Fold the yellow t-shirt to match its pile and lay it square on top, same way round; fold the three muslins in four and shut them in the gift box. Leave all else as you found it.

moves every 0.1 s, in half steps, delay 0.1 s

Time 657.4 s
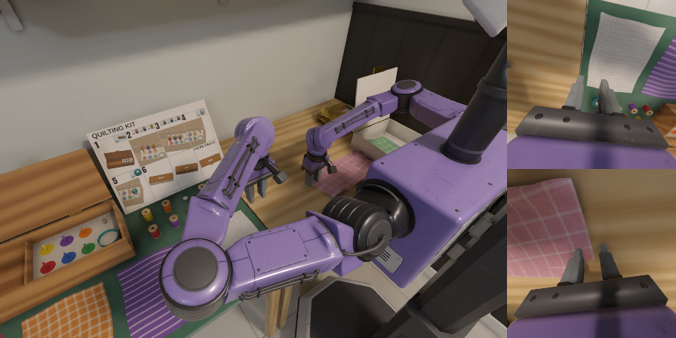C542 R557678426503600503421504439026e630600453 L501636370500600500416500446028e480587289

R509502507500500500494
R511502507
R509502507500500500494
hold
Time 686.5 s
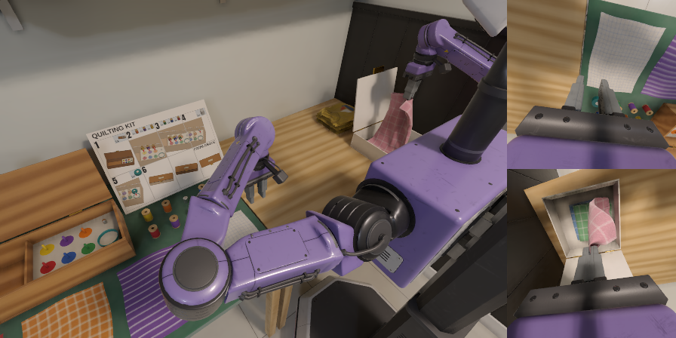C542 R646612474500600501413501450002e707593429 L501636370500600500416500446028e480587289

R450454467502500498500
R448458467502500498500
R448468465502500496500
R446478464
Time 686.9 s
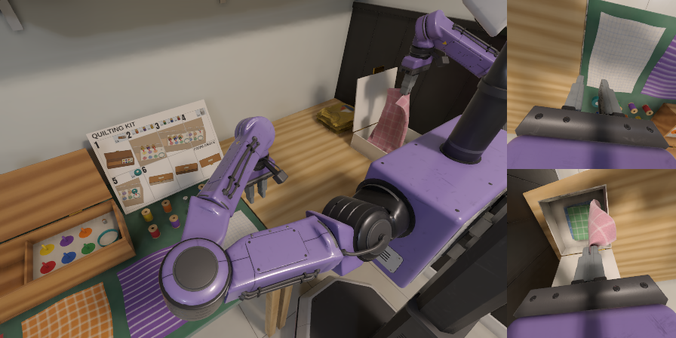C542 R638605469502600502413502450002e704588432 L501636370500600500416500446028e480587289

R444488462
R442494462502500498500
R442498462
R439500460502500498500
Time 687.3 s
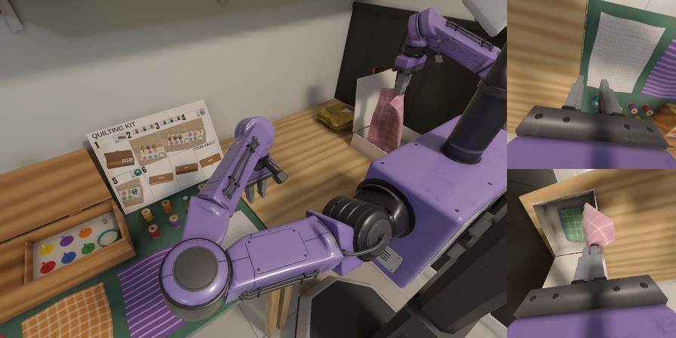C542 R629603463504600502413504450002e699583436 L501636370500600500416500446028e480587289

R439500460502500498500e460476524
R437500458
R437500460502500498500
R439500460
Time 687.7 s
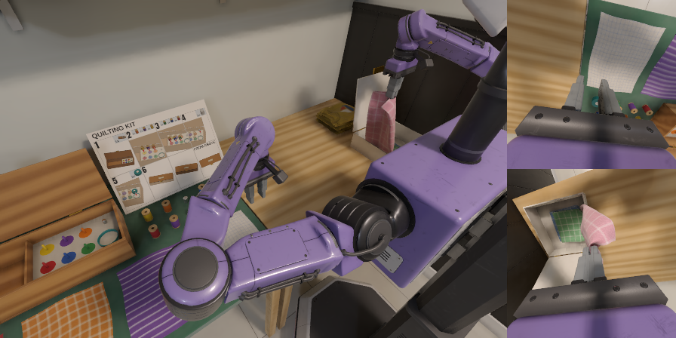C542 R618603456505600503413506450002e692578440 L501636370500600500416500446028e480587289

R439504460502500498500
R441508460
R441516460502500498500
R442522462e448490524
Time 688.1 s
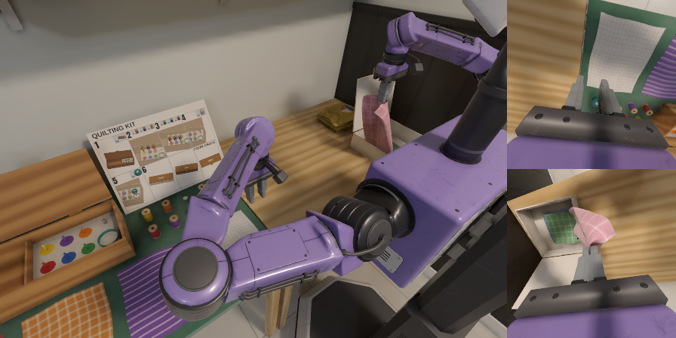C542 R610603451507600504413508451002e687574442 L501636370500600500416500446028e480587289

R442528462502498498500e448492524
R442532464e446496524
R444534464500500498500e446492520
R446534464500500498500e446496520
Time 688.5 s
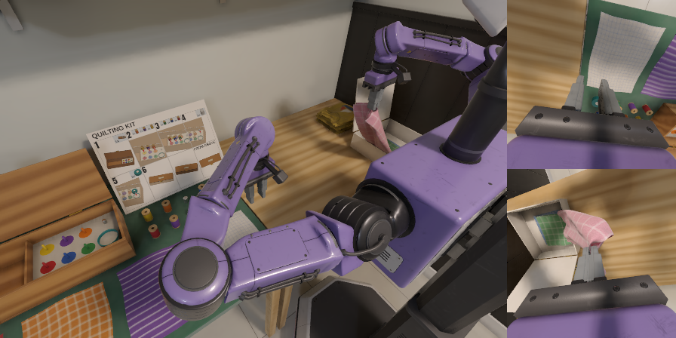C542 R599608444508600505414510450002e677572447 L501636370500600500416500446028e480587289

R446534464502500498500
R448536465502500498500
R448538467502500498500
R450542467
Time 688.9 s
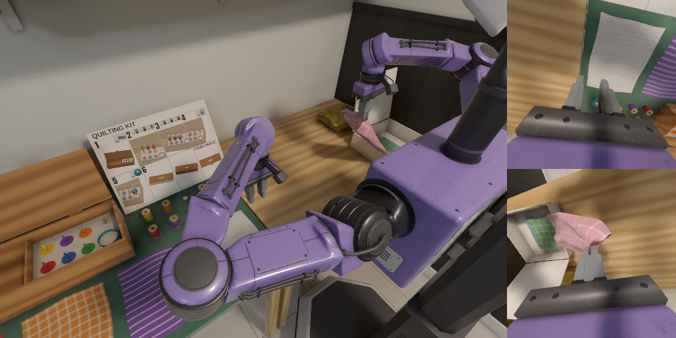C542 R591614439510599506414512450002e668571449 L501636370500600500416500446028e480587289

R450544467502500498500
R450546467e439512515
R452546469502500498500
R452546469
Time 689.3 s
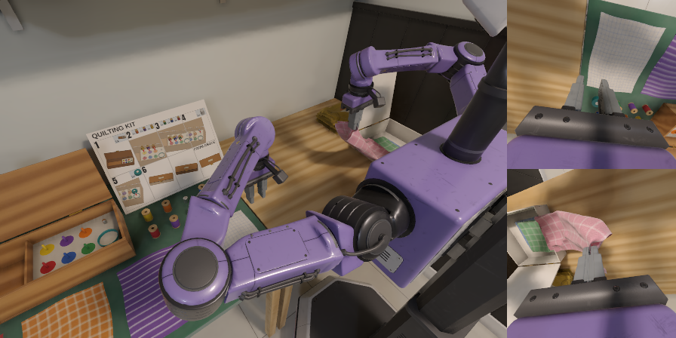C542 R584620435511599506414513451002e661571451 L501636370500600500416500446028e480587289

R452548469
R454548469502500498500
R454550469e438518505
R455550471502500498500e438518503
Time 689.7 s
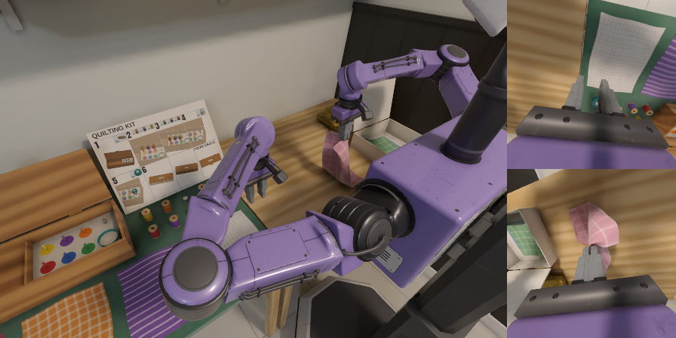C542 R577628430512599507414514451002e651573452 L501636370500600500416500446028e480587289

R457550470e440524502
R457550472502500498500e440524500
R459552472
R457554472502500498500
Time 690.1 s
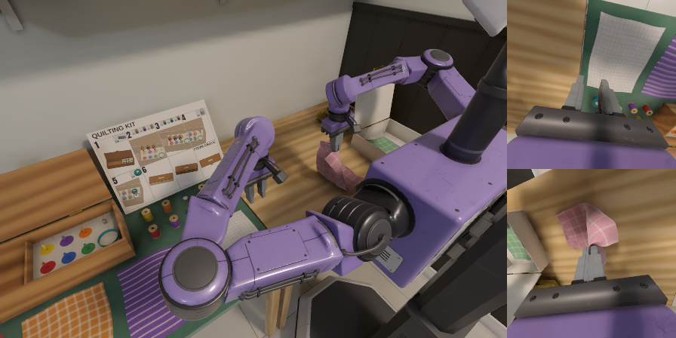C542 R570636425514599508414516451002e641576453 L501636370500600500416500446028e480587289

R457554472
R459554472502498498500
R461552474e445530490
R461552474502500498500e444530488
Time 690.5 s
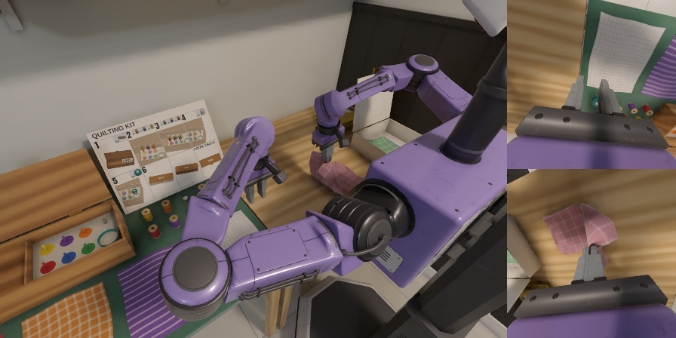C542 R563644421515598509415518451002e631580452 L501636370500600500416500446028e480587289

R461554474502500498500e446536488
R461554474502500498500e444536484
R461556474502500498500
R463552476502500498500
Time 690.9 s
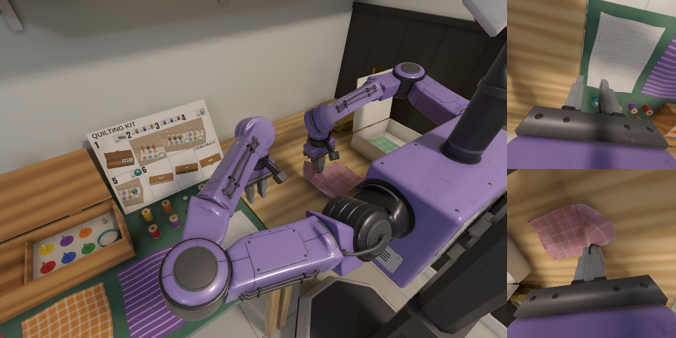C542 R556654416517598510415520451002e620586449 L501636370500600500416500446028e480587289

R474538483
R485522490
hold
hold
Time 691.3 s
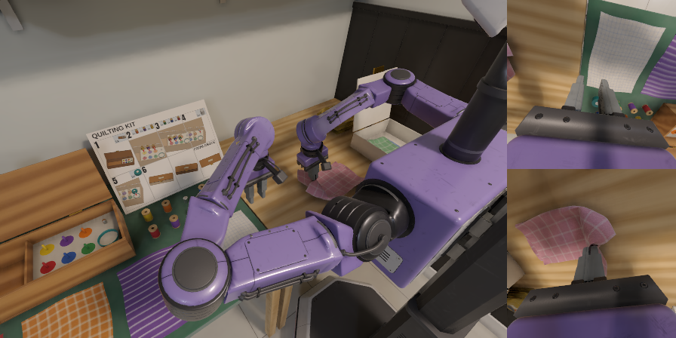C542 R553658414518598510415521451002e616588447 L501636370500600500416500446028e480587289

hold
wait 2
R489518491
R476538484e472530487
R465556478e457544478
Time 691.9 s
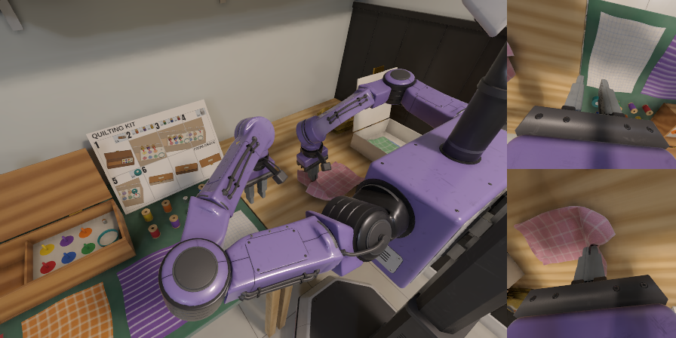C542 R552659414518598510415520451002e616589447 L501636370500600500416500446028e480587289

R459564476
R461566474
R463564476
R474548483
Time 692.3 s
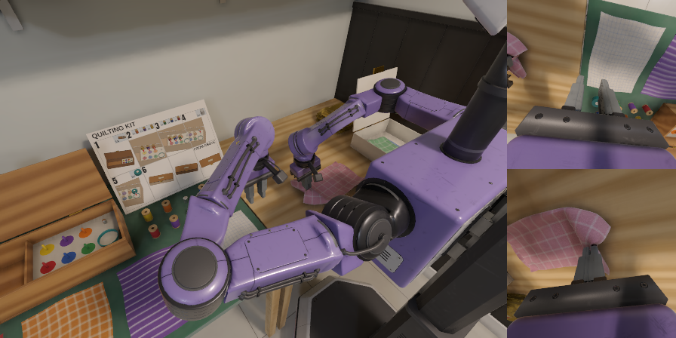C542 R547668410518598510415521451002e609595443 L501636370500600500416500446028e480586289

hold
hold
R500502498
hold
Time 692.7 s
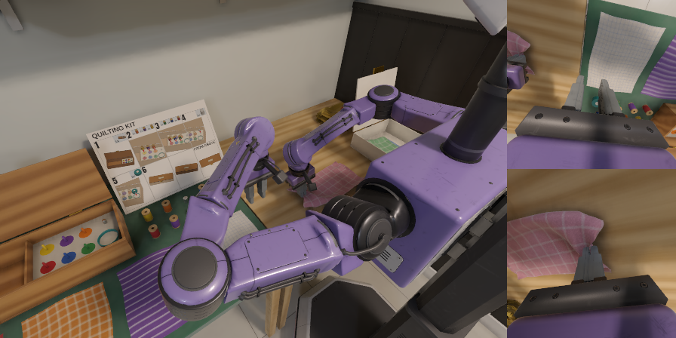C542 R543674408518598510415521451002e605599440 L501636370500600500416500446028e480586289

hold
R500500500500500500532
hold
hold
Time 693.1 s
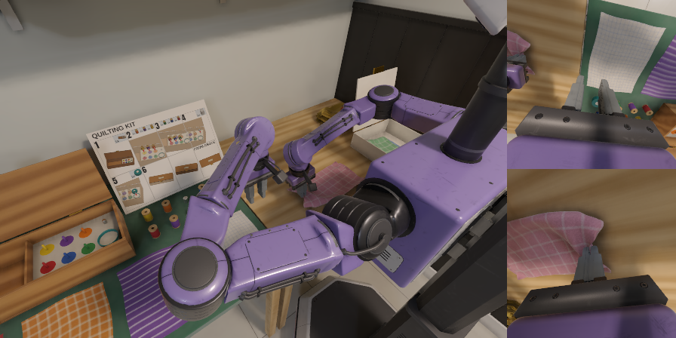C542 R543674408518598510415520451002e605599440 L501636370500600500416500446028e480587289

hold
hold
hold
R500494500e502504502
R498482498498500502500e504498504
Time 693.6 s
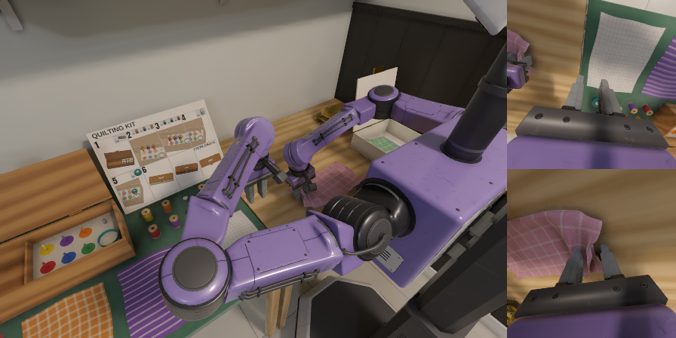C542 R543674408518598510415520451034e605599440 L501636370500600500416500446028e480587289

R496466496496500504500e511490509
R496452496495500511500e518480514
R498454498495500511500e522480516
R500468500
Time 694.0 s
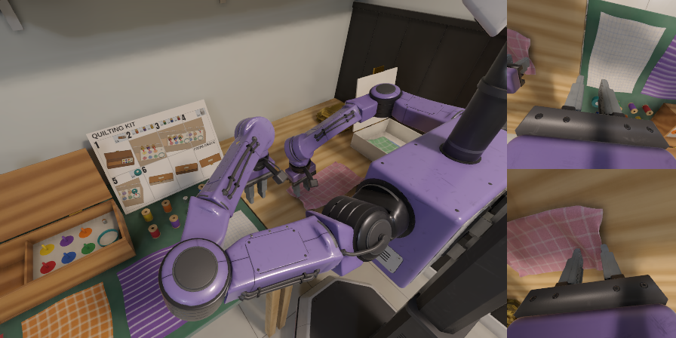C542 R543668408514599508414516451034e608597442 L501636370500600500416500446028e480587289

hold
hold
R500498500
hold
R506496503498500502510
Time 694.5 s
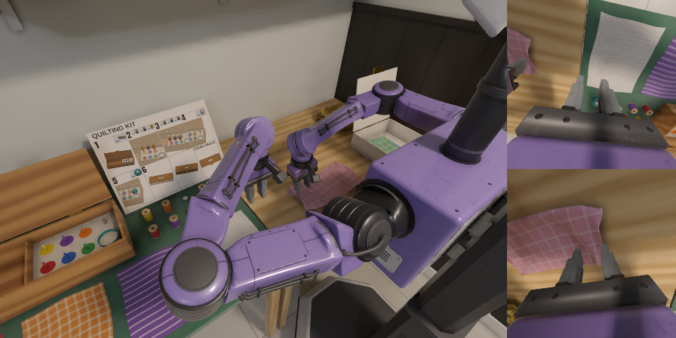C542 R543666408512599507414514451034e608596443 L501636370500600500416500446028e480587289

R530484517496498504500
R558468536495498507500e575486544
R582462550495498509500e604484555
R597466558493498511500e627492557
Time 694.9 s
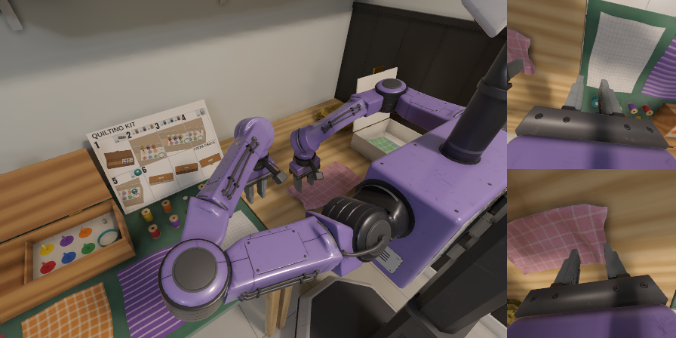C542 R546664410510599506414512450044e613595446 L501636370500600500416500446028e480587289

R601478562493496511500e636500550
R605490563493496509500e641508539
R608496567495496509500e648514528
R610500569495496509500e653516516
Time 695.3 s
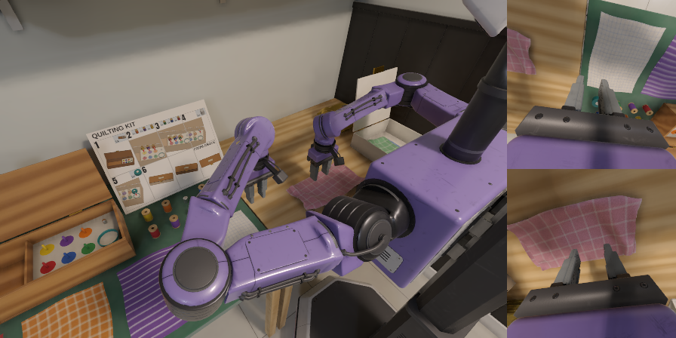C542 R561660419504600503415505448044e633594454 L501636370500600500416500446028e480587289

R610500569495496509500e657518501
R612504567495496507500e658516491
R612510567495496507500e652520476
R609520565495498509500
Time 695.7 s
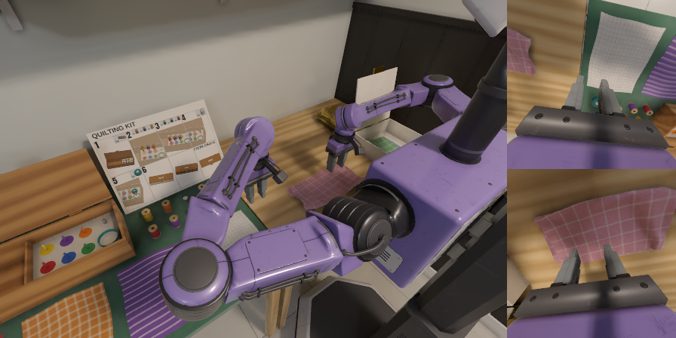C542 R580660431498600499416498446044e664598455 L501636370500600500416500446028e480587289

R603540561495500509500
R592556555495500507500
R564550537
hold
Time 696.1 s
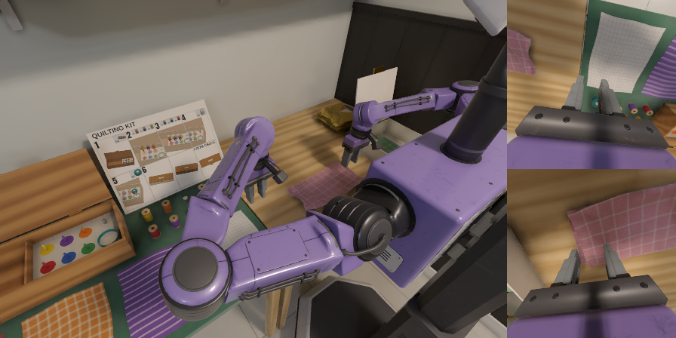C542 R594665439494600497416493446044e680600450 L501636370500600500416500446028e480587289

hold
R502502502500500500500
hold
hold
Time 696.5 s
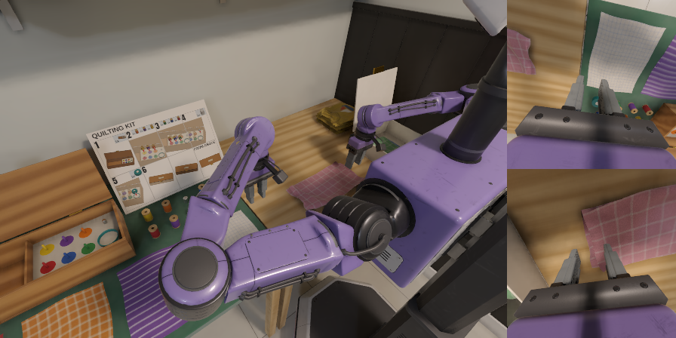C542 R599669442494600496416492446044e685601447 L501636370500600500416500446028e480587289

R500500500
R498510500
R494530499500498500500
R494544499500496500500
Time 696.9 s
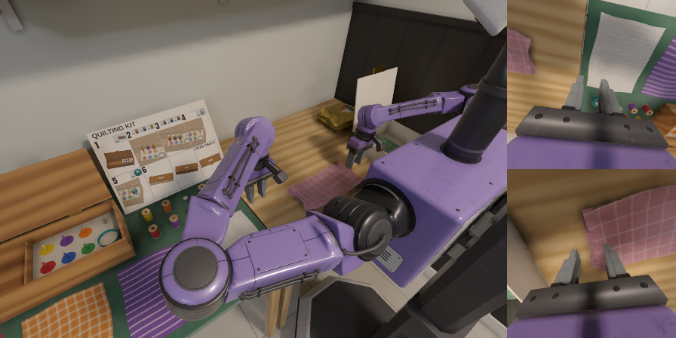C542 R599669442493600496416492446044e685601447 L501636370500600500416500446028e480587289

R496550498e490522503
R498542500e494522501
R500530500
R500520500
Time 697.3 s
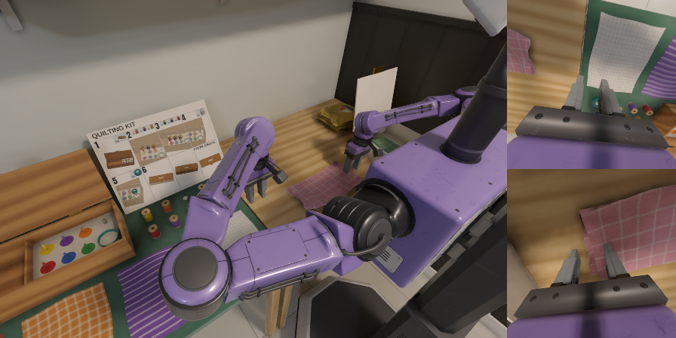C542 R598676442494600495417492444044e683604448 L501636370500600500416500446028e480587289

hold
hold
hold
hold
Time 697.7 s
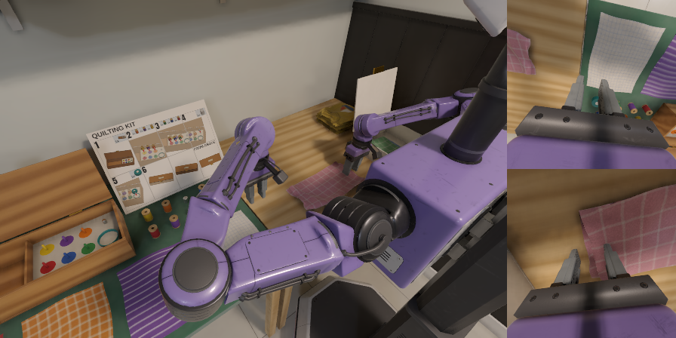C542 R598678442494600496417493444044e683605448 L501636370500600500416500446028e480587289

R496506496498500500494
R491506495
R487506491498500502494
R483506488
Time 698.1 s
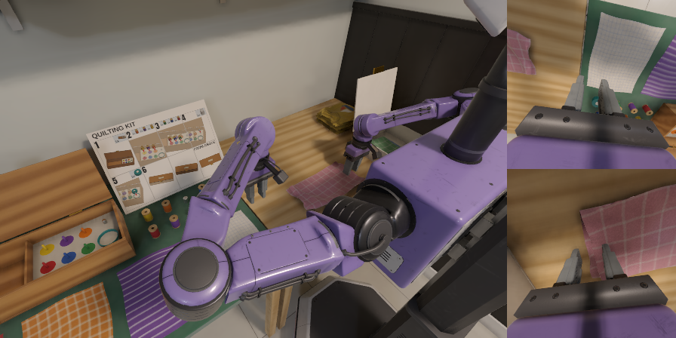C542 R598678442495600496417493444033e682605448 L501636370500600500416500446028e480587289

R483506488498500502494
R481506488
R481506488498500502494
R481506490
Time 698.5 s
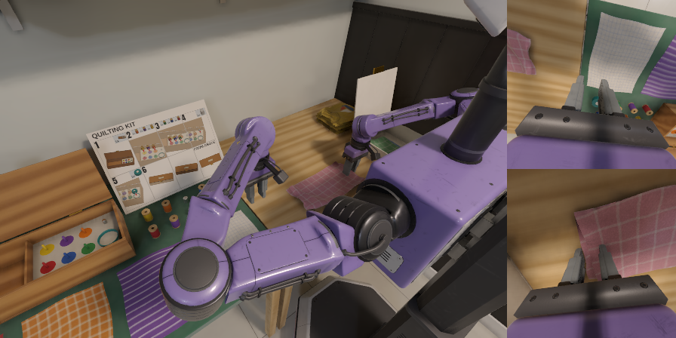C542 R596678441495600496417494445029e681605449 L501636370500600500416500446028e480587289

R485504492498498504494
R489504495
R494504499498498502494
R496504498498500502500
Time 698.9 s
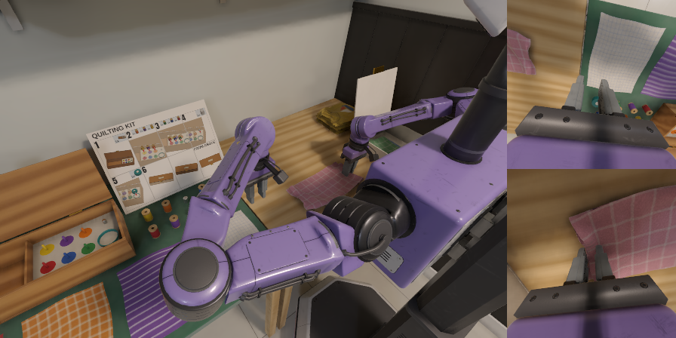C542 R594678439494600496417493444018e679605450 L501636370500600500416500446028e480587289

R498504500500500500496
hold
R500506500500500500497
hold
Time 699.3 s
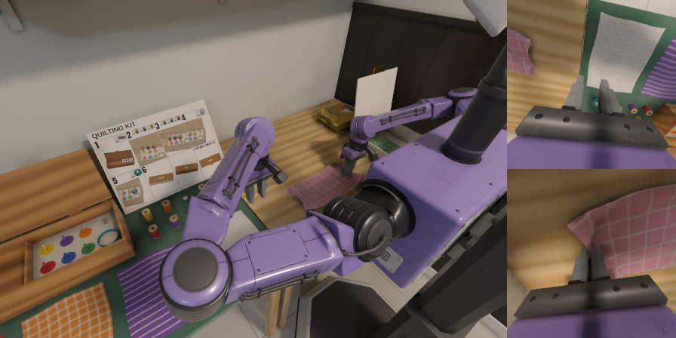C542 R594678439494600496417492444009e679605450 L501636370500600500416500446028e480587289

R500508502
hold
R500508502500500500497
R500504502
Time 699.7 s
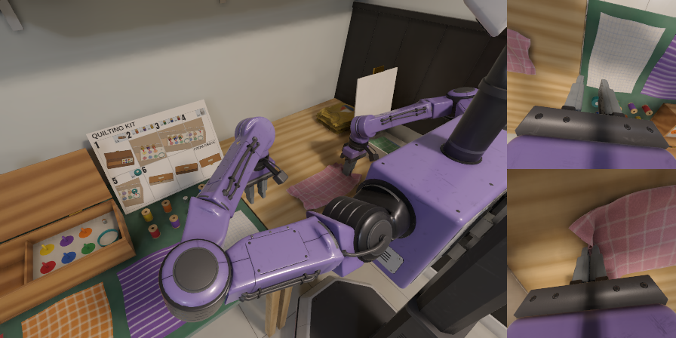C542 R594677439493600495417492444002e679605450 L501636370500600500416500446028e480587289

R498496502502500498500
R496486500
R496474498
R496462498502500498504
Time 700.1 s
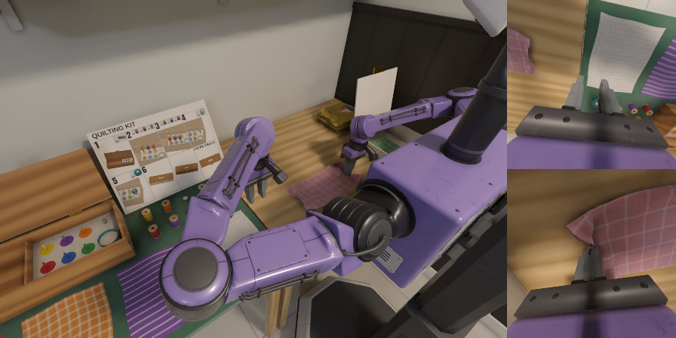C542 R594677439494600496417493444002e678605450 L501636370500600500416500446028e480587289

R498456496502500498500
R498462498
hold
hold
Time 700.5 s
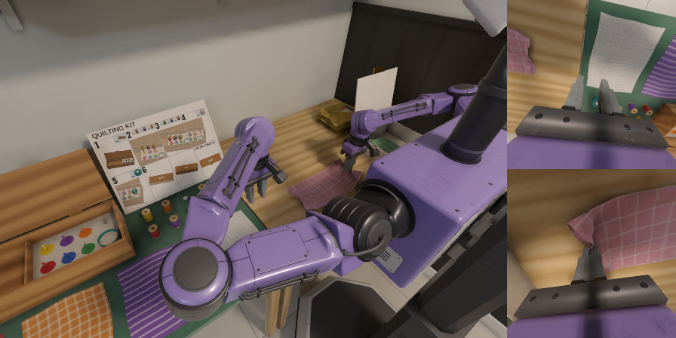C542 R593671438495600497417494444002e678602451 L501636370500600500416500446028e480587289

hold
hold
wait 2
R504482504e508498497
R509464505e512494495
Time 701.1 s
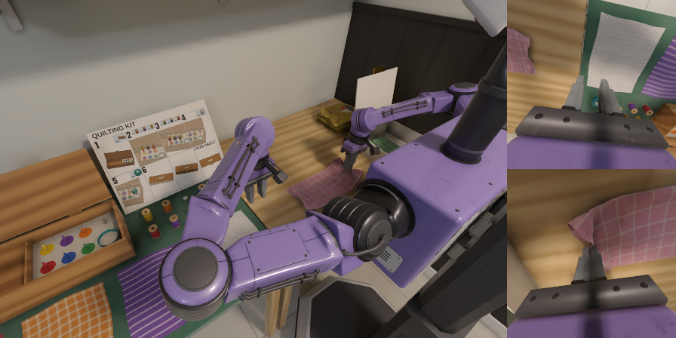C542 R593670438495600497417494444002e678602451 L501636370500600500416500446028e480587289

R513448509
R515444508498500502500
R519446510
R520448514
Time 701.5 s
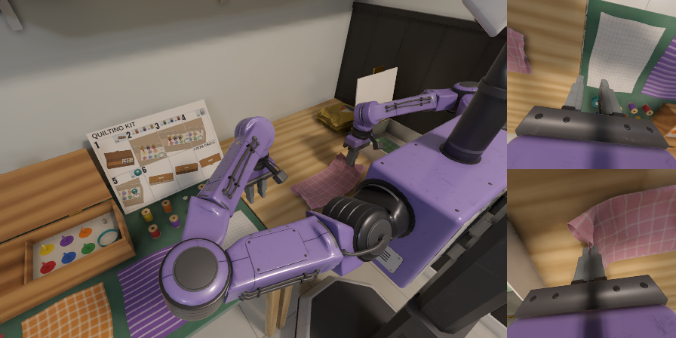C542 R594663440495600497417494444002e680600450 L501636370500600500416500446028e480587289

R524450516498500502500
R526452517498502502500
R528454519498502502500
R530456519498502502500
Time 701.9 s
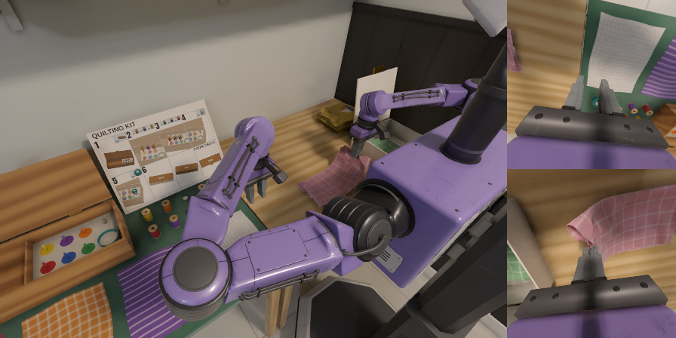C542 R598655442493600496417492444002e685597447 L501636370500600500416500446028e480587289

R532458521498502502500
R535460522498502502500
R535462524498502502500
R535464524
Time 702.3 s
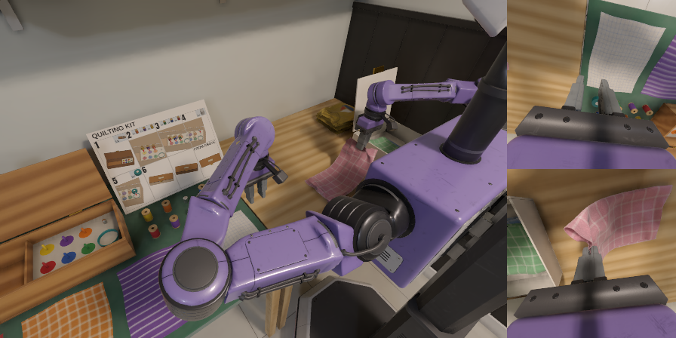C542 R603648445492600495417490446002e691595444 L501636370500600500416500446028e480587289

R535466524498500502500
R537468524496500502500
R537468524496502504500
R539470526
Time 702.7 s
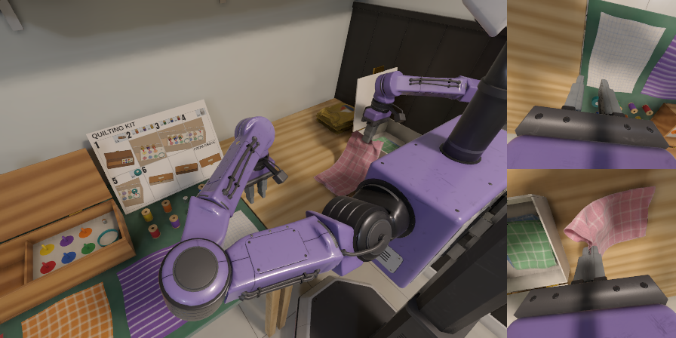C542 R608643449490599494417489446002e696594440 L501636370500600500416500446028e480587289

R539472526498502502500
R541474528498502502500
R541476528498500502500
R541478528498502504500
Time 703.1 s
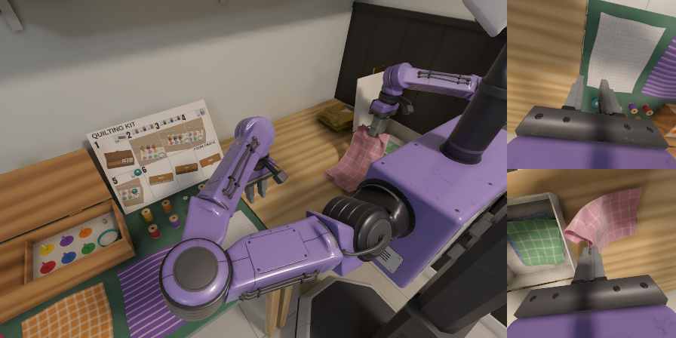C542 R614638453488599493416486447002e701594436 L501636370500600500416500446028e480587289

R541478528
R543480528498502502500
R543482530498502502500
R545482529
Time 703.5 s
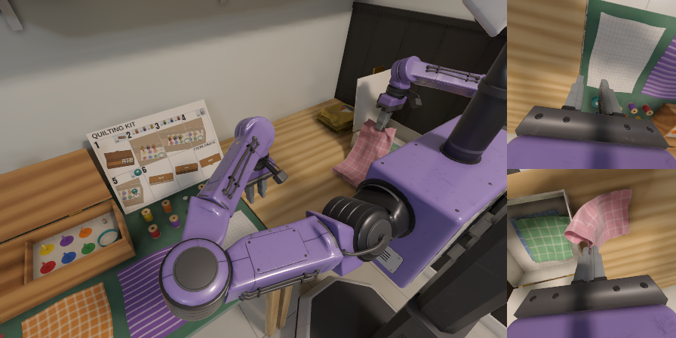C542 R621635457486599492416484448002e705594431 L501636370500600500416500446028e480587289

R546482531498502502500
R546484531498500502500
R546486531
R546488533498500502500
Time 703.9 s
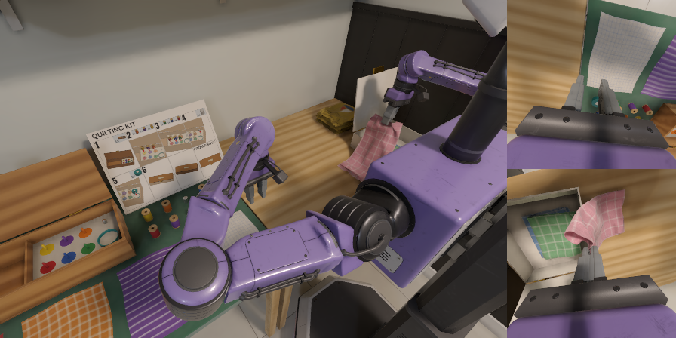C542 R628632462485598491416483449002e708595428 L501636370500600500416500446028e480587289

R548490533498502502500
R548492533
R550494533
R550494533500502500500
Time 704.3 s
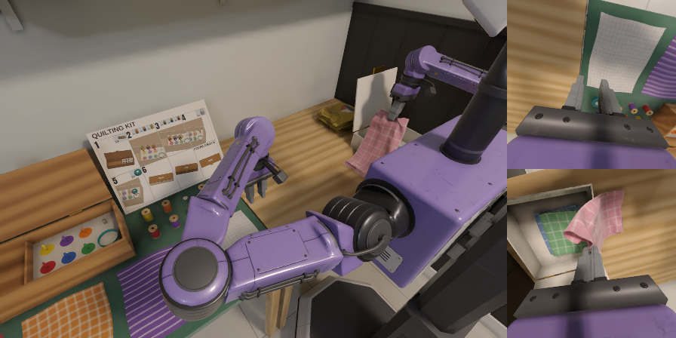C542 R635630467484598490416481449002e710596425 L501636370500600500416500446028e480587289

R552494533500502500500
R552496533
R552498533500502500500
R552500533
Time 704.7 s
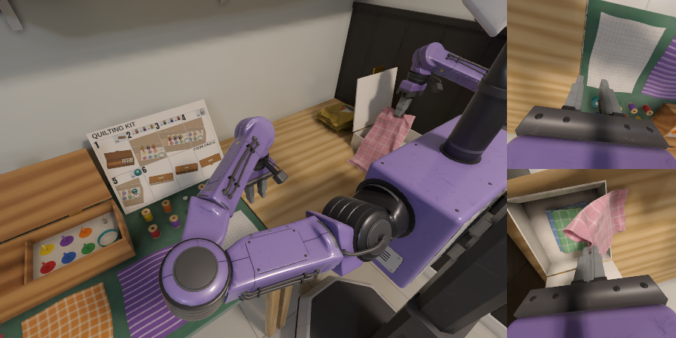C542 R643629473483598490416481450002e712597423 L501636370500600500416500446028e480587289

R552502533500502498500
R552504533502502498500
R550506531
R545508529502500498500
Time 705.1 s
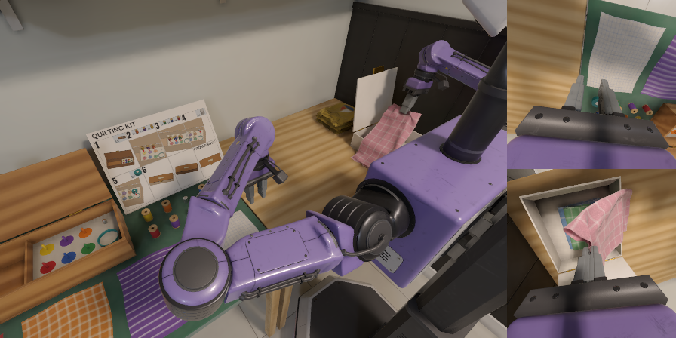C542 R651630478484598490415481451002e713597421 L501636370500600500416500446028e480587289

R535508522502500498500
hold
hold
hold
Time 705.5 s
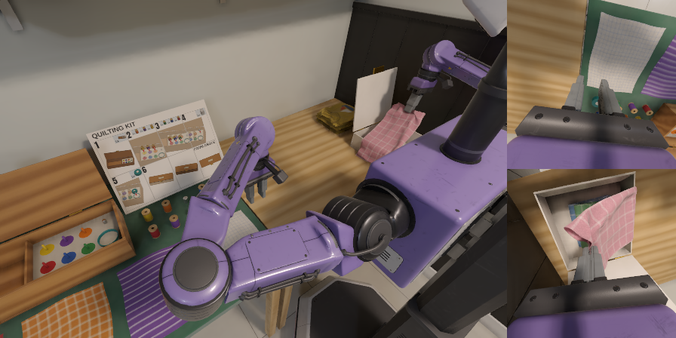C542 R657631482485598491415482451002e713597420 L501636370500600500416500446028e480587289

hold
hold
hold
hold
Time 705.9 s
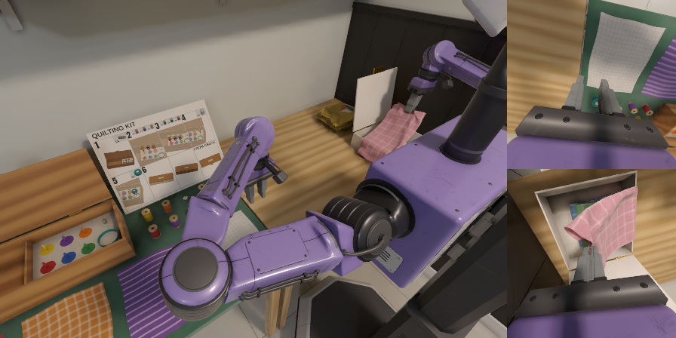C542 R658631482485598491415483451002e713597420 L501636370500600500416500446028e480587289

hold
R509504507502500498500
R520510514503500494500
R528516521503500492500
R533520523505500491500
R531520523505500491500
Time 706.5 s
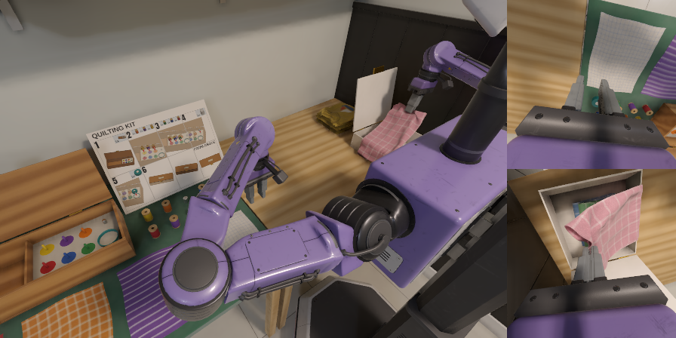C542 R660632483487599493414485450002e713597420 L501636370500600500416500446028e480587289

R531520523505500491500
R530520521505500491500e502496500
R530520521505500491500e502496500
R530522521507500489500e502496500
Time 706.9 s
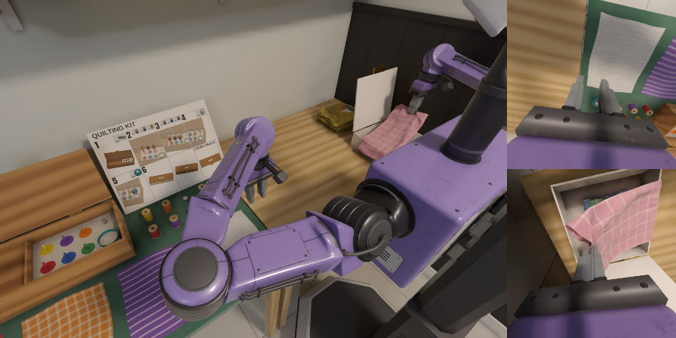C542 R665635487491599495414490450002e713598420 L501636370500600500416500446028e480587289

R530520519e502500498
R522514514505500493500e500500500
Re502500500
R504502504502500498500
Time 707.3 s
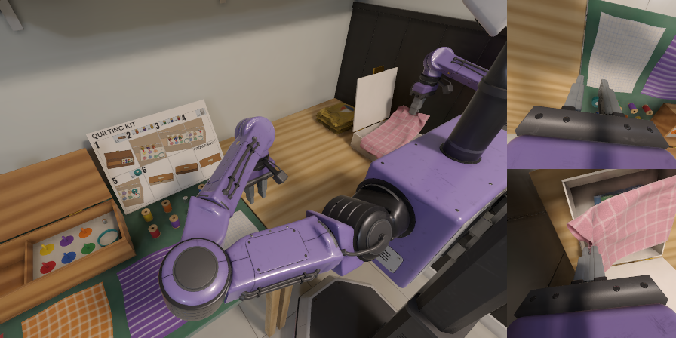C542 R669639490496600498414496450002e714597420 L501636370500600500416500446028e480587289

hold
hold
hold
hold
